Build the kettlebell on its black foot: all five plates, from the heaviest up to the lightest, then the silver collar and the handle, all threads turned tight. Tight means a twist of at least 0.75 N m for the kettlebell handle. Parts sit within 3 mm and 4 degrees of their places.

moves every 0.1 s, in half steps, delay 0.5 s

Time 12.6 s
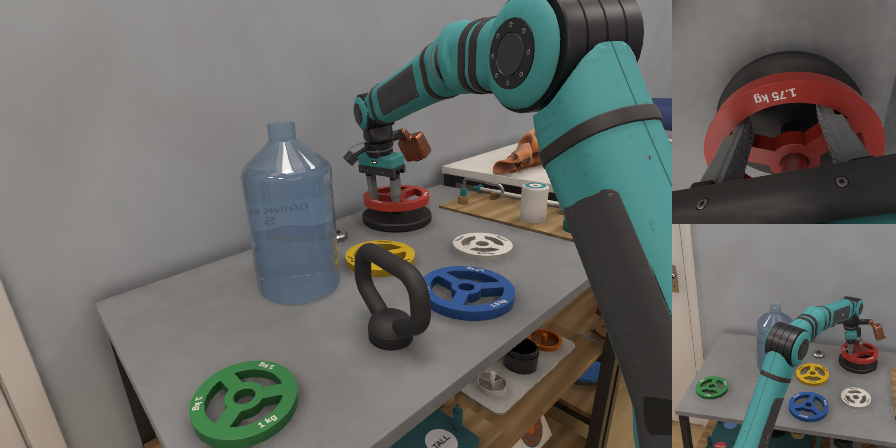C520 R525587503507600506431501573060

hold
R503490499505500496486
R502492501
R502490501
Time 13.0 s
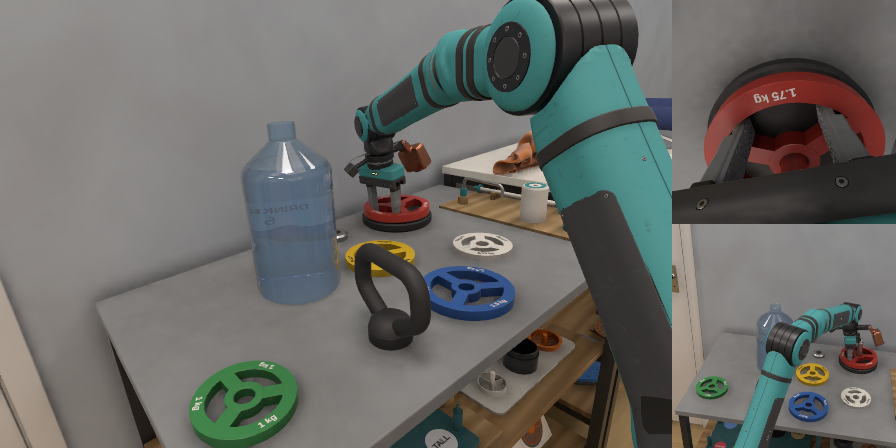C520 R525591503507600506431501573060

R500496500
R500486500
R503466495498500499500
R505446480497498501500
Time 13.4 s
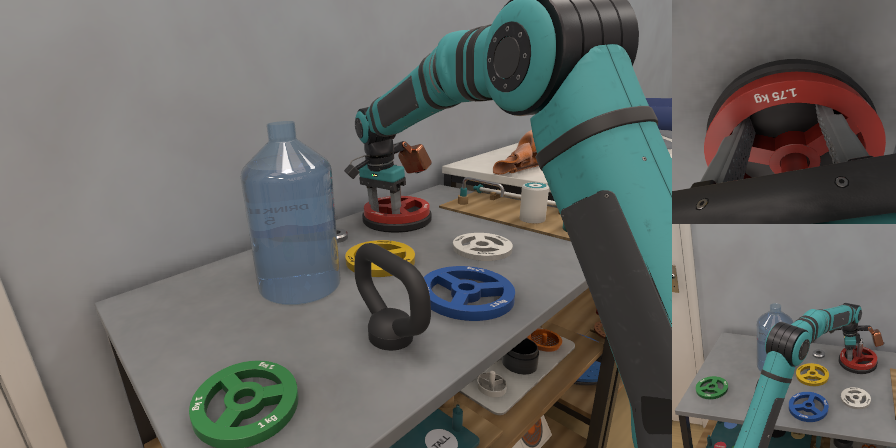C520 R525590503507599507432500573046

R513438457496494503500
R521442422497492505500
R528452392497490505500
R533466372495490504500
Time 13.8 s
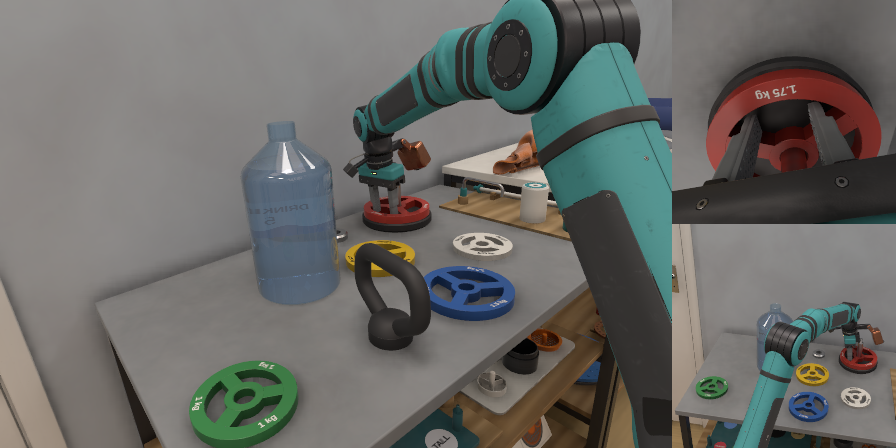C520 R525588504509599508432500573046

R534476361495488504500
R536484358496488503500
R537488356496488503540
R536492355496488503540
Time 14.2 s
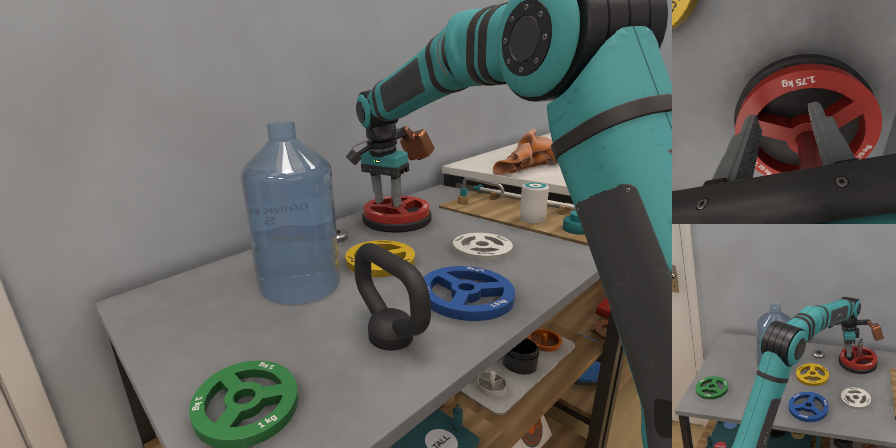C520 R527580494507600506429500570046

R536494355496488503535
R536498355496488503500
R538498354496490503500
R538502354496490503500
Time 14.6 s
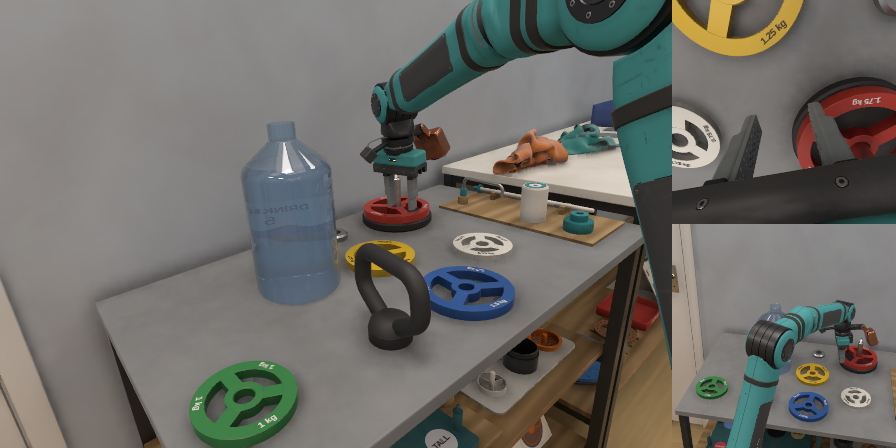C520 R533577473505600505425500566056

R538504354496490503500
R536508358496488503500
R535512359496488503500
R533518372496488503500
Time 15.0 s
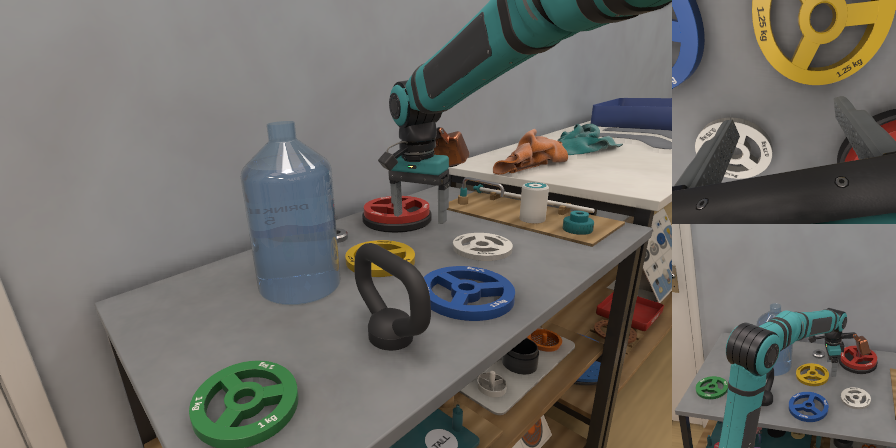C520 R539577451503600504421500561091

R529522388495490502500
R522528416
R514530442497494501500
R508524465
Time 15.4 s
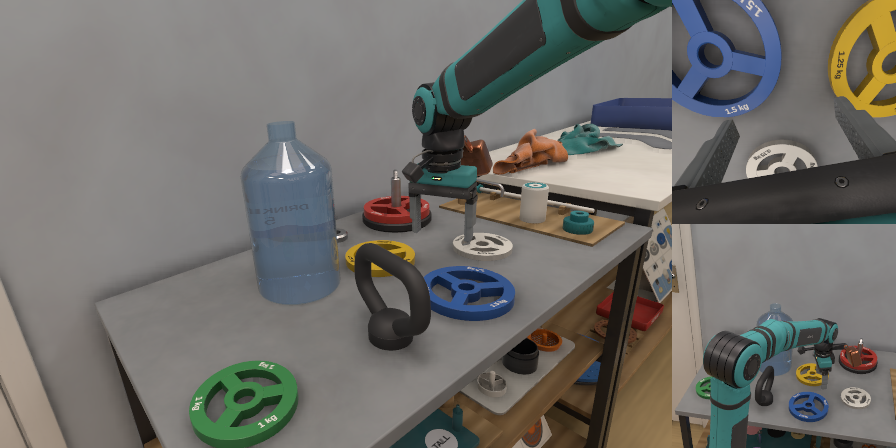C520 R545578428501600502417500556091

hold
hold
hold
hold
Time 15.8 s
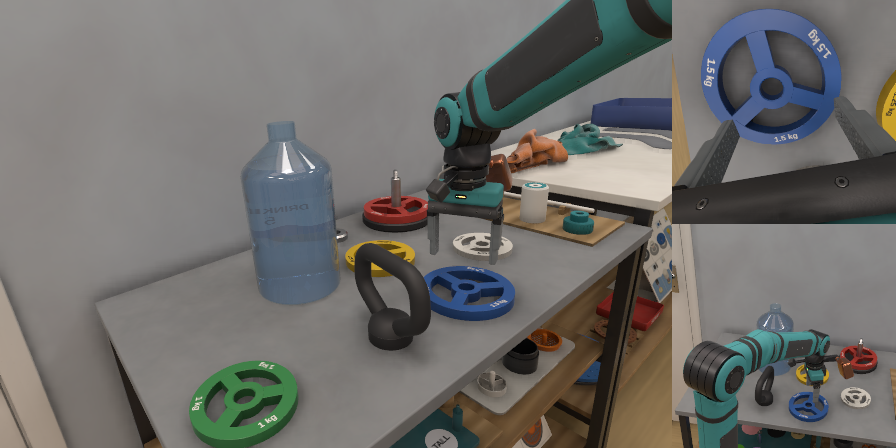C520 R548582414500600500415500552091

hold
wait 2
R498498499
hold
hold
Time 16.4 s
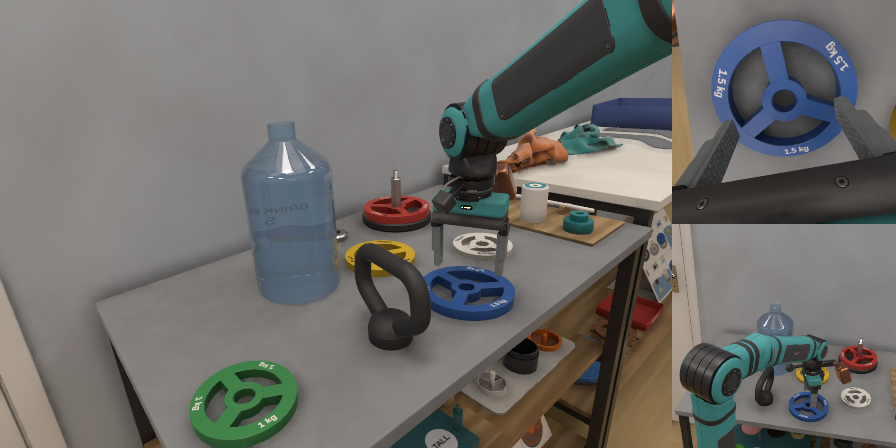C520 R549584412500600500414500551091

R499516497
R497534496
R497548496
R499550497
R499540497
R501530498500500500500
hold
R501508498
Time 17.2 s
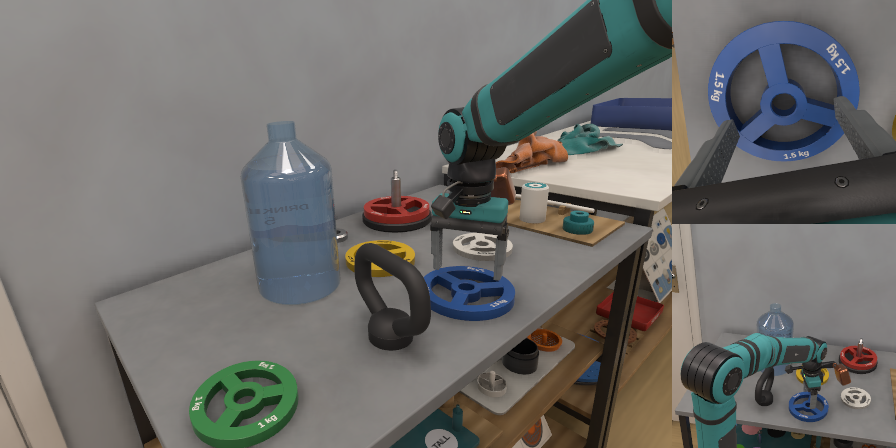C520 R548589411500600500414500551091

hold
hold
hold
R501500498500500500520
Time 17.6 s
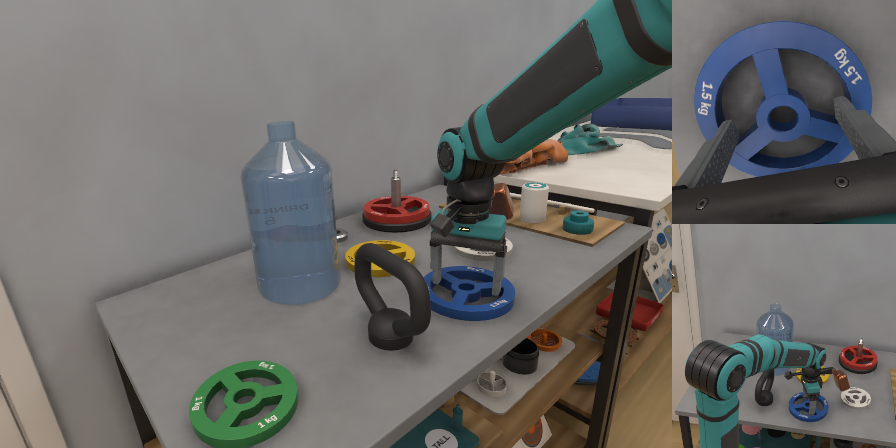C520 R548594411500600500414500551091

hold
hold
R500494500
R499476497
R500454500
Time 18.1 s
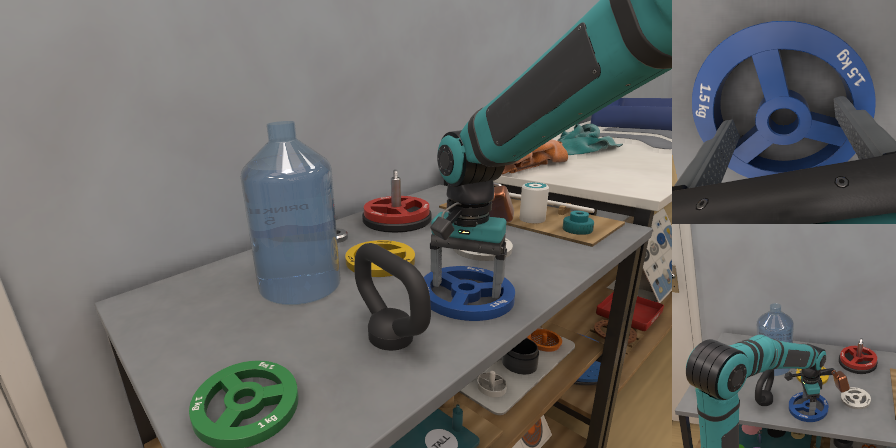C520 R548595411500600500414500551092

R500420504
R498388512
R495370534
R491366557
R486374586
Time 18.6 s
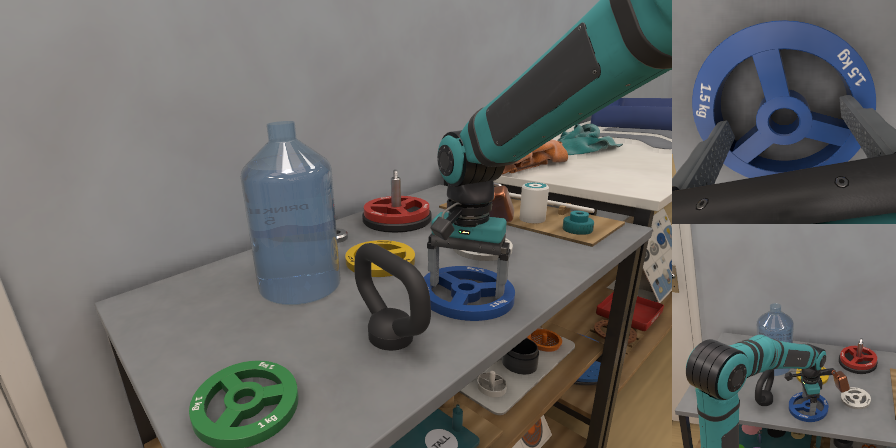C520 R548594411500600500414500551101

R483388608
R481406624
R480422633
R479438640
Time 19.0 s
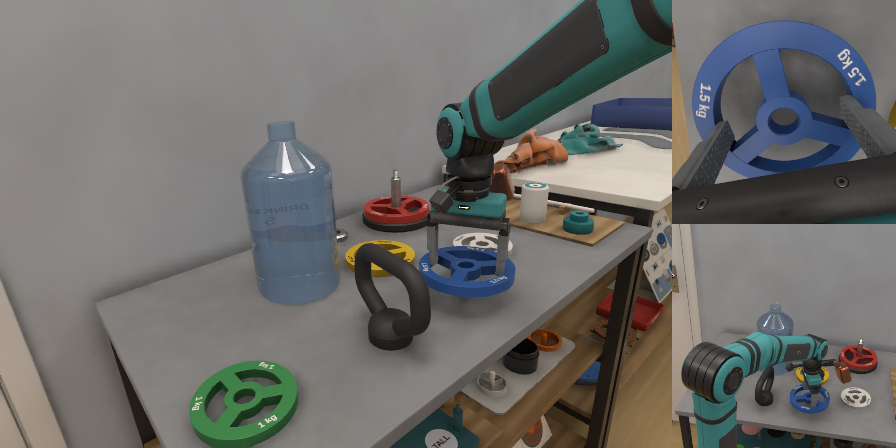C520 R548580414500600500414500551101

R480448642
R478458646
R478464646
R477470648
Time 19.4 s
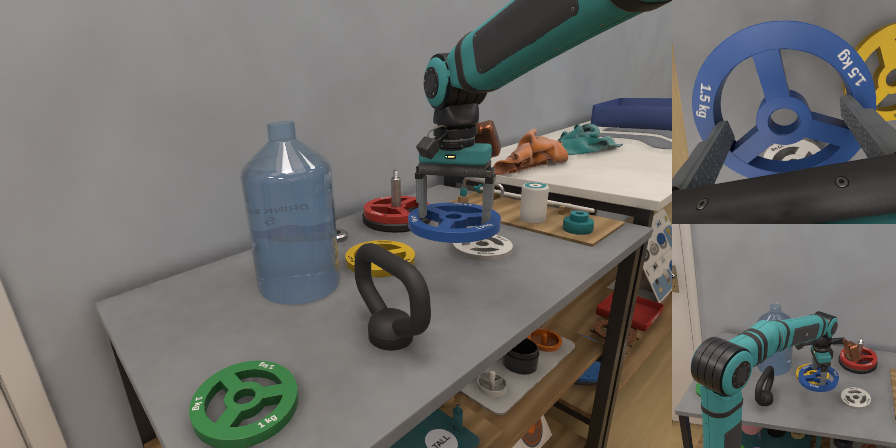C520 R545564430500600499414501551101

R477474648
R479480649
R479484649
R479486649
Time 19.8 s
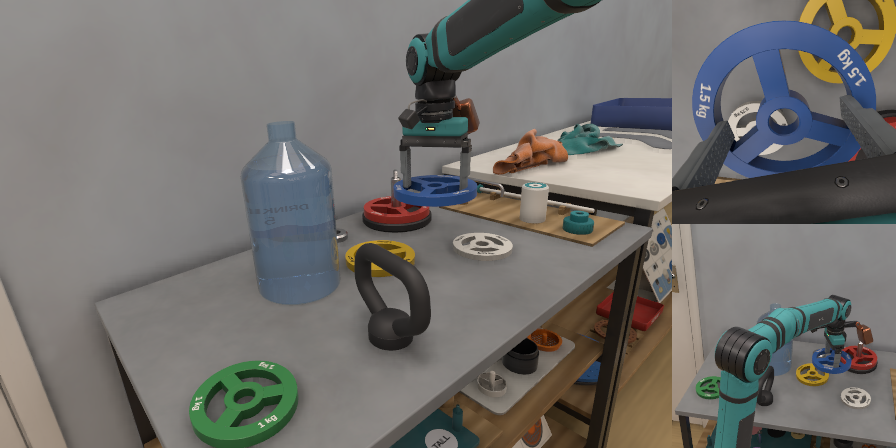C520 R542557453500600499414501551101

R478490646
R479492635
R481498620
R486502595
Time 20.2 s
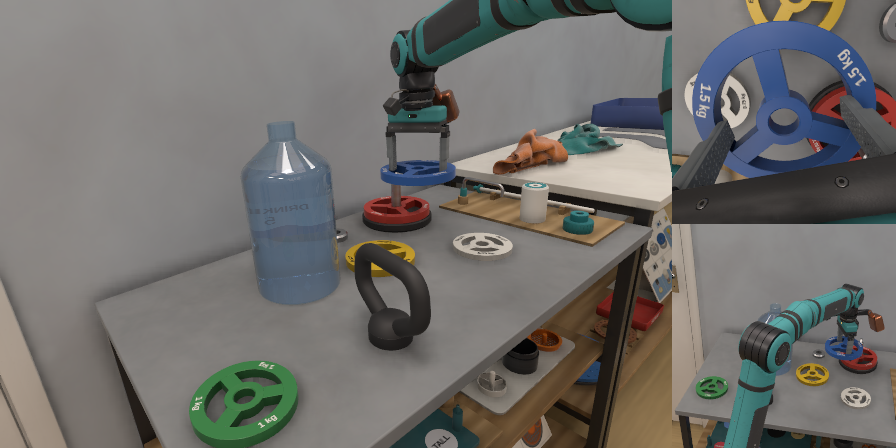C520 R538555479500600499414500551101

R490506568
R495502538
R497496517
hold
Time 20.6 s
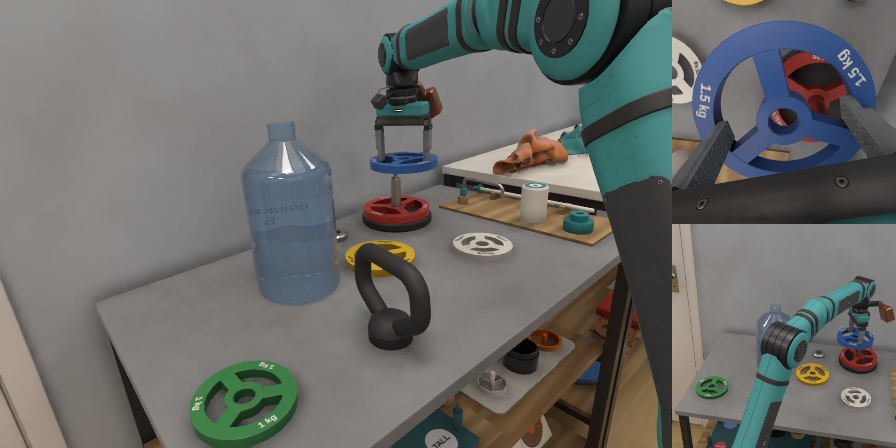C520 R534555499500600499414501551101

hold
hold
hold
hold
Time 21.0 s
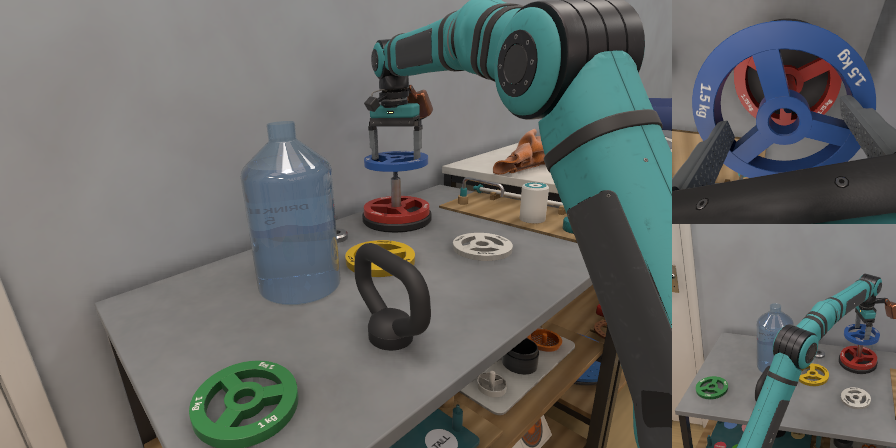C520 R533557510500600500414500551101

R501508498
R501526498
R501542498
R501546498
R501542498
R499542497
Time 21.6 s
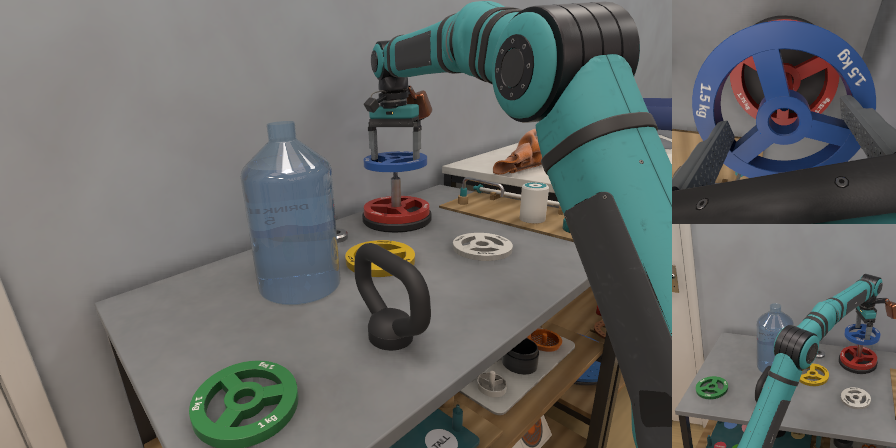C520 R533557511500600500414500551101

R499550497
R499560497
R501560498
R501552498
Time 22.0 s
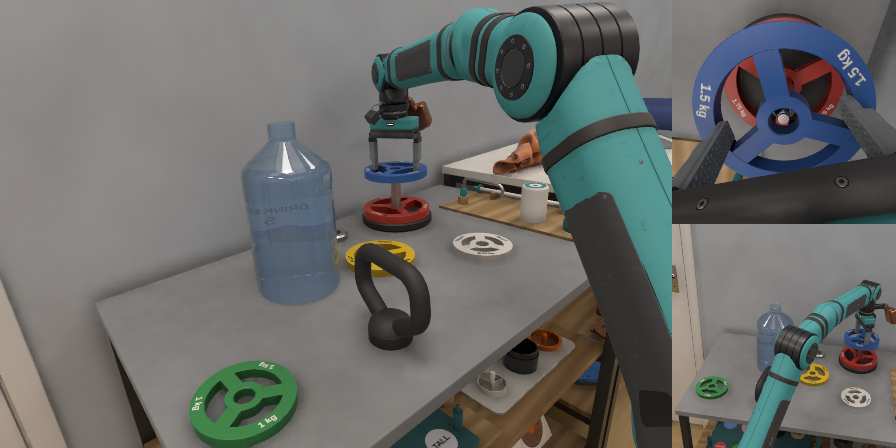C520 R533567511500600500414500551101

R501536498
R499526497
R499514497
R499506497
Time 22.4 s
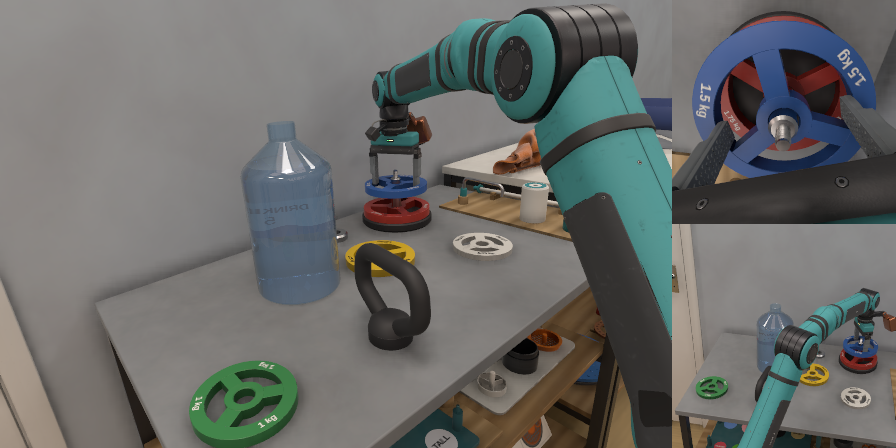C520 R533577511500600500414500551101

hold
R501492498
R501492498
hold
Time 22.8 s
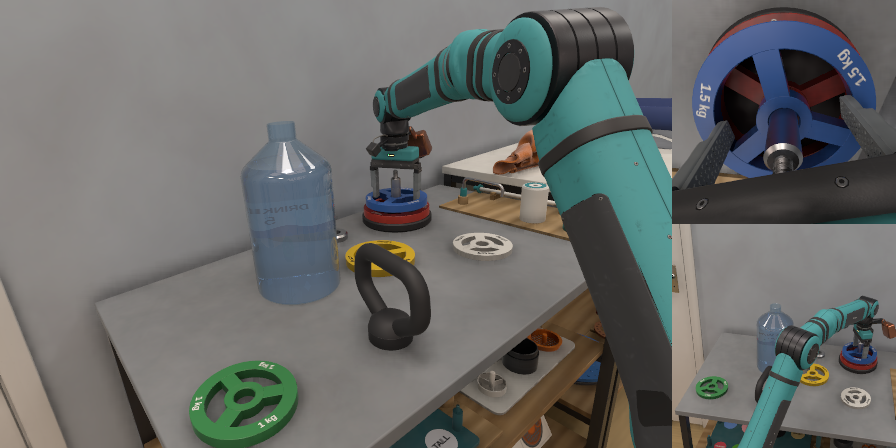C520 R533583511500600500414500551101

hold
hold
R501494498500502500490
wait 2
R500498500
R499484497
R498468492500498500500
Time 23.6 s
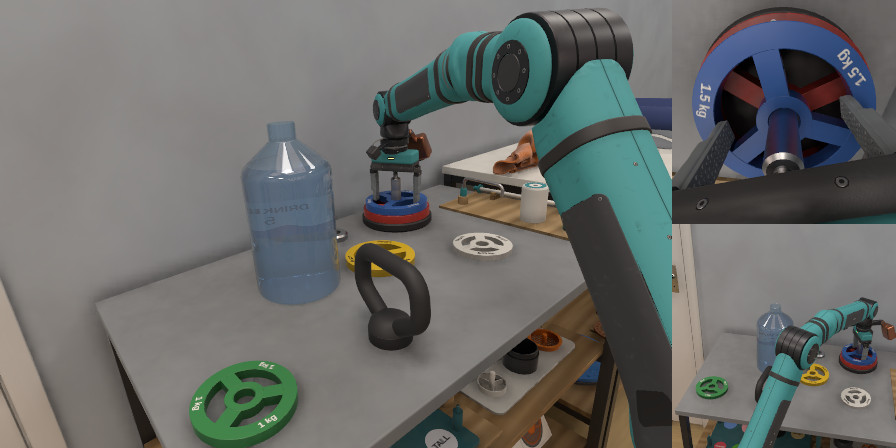C520 R533584511500600500414500551099

R493458468500494500500
R483458440500492500500
R474470407500488500500
R466484385500486500500
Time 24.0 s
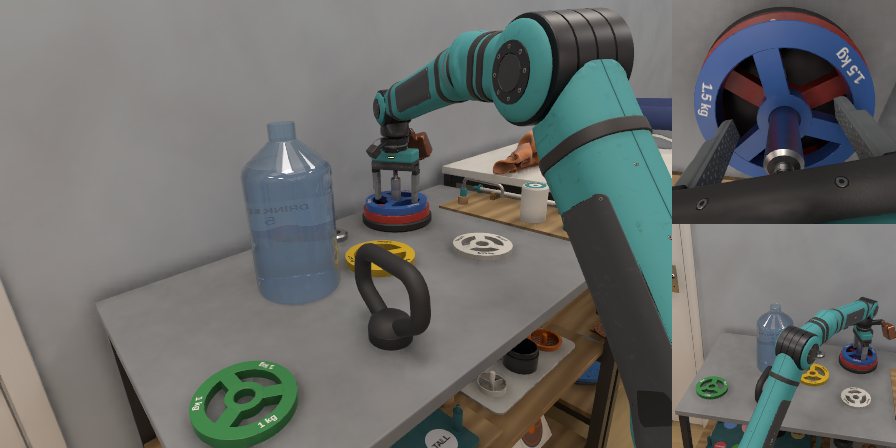C520 R533583511500600500415500552091

R462494368500484500500
R460498363500484500500
R459500360499484502500
R458502362499484502490
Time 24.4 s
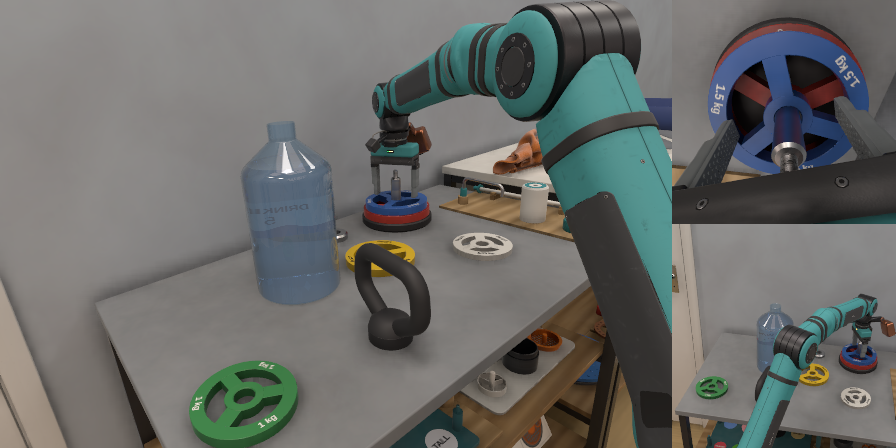C520 R531578506500600500413500550091

R460508363499484502500
R461512366500484500500
R466518377500486500500
R470524394500488500500
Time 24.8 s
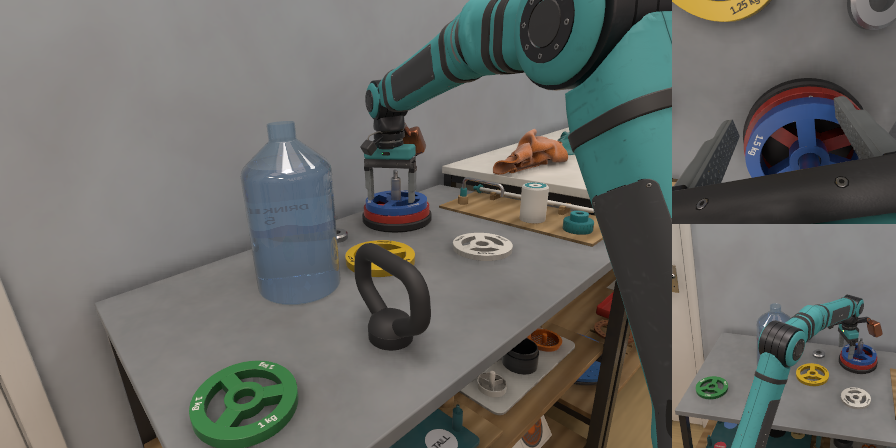C520 R525577483500600500409500541091

R479528419500490500500
R485530446499492502500
R493522468
hold
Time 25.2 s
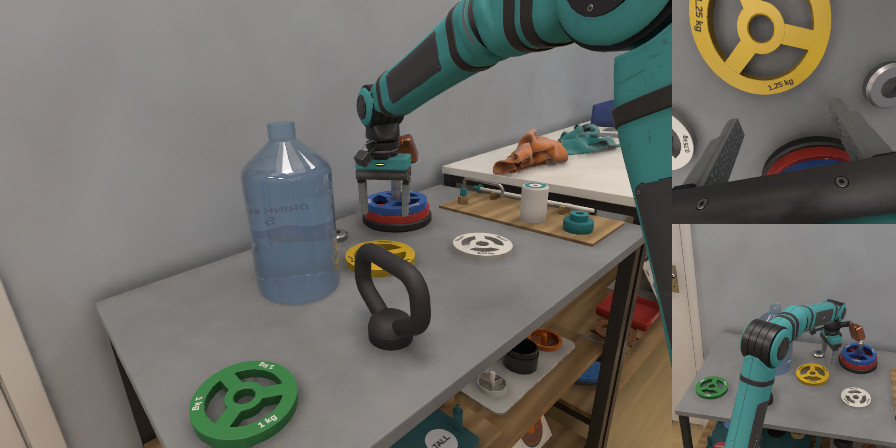C520 R519579465500600500406500534081

hold
hold
hold
R501518498499498497500
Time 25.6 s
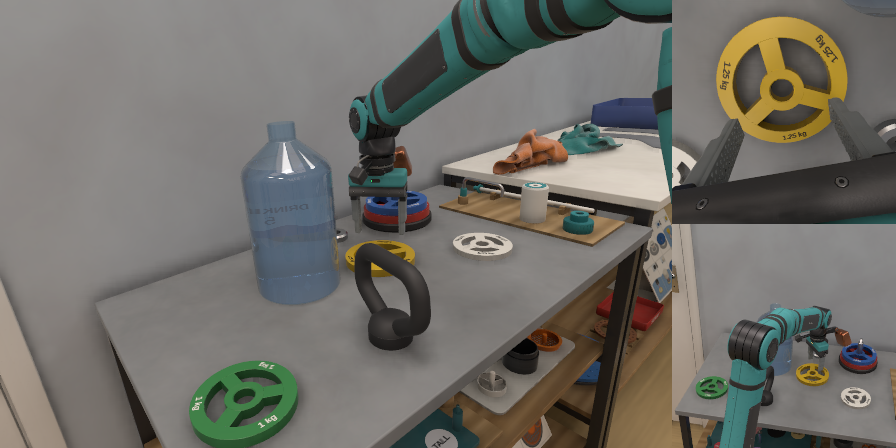C520 R516583453500600500404500529081

R501536498
R499552497
R499554497
R501546498
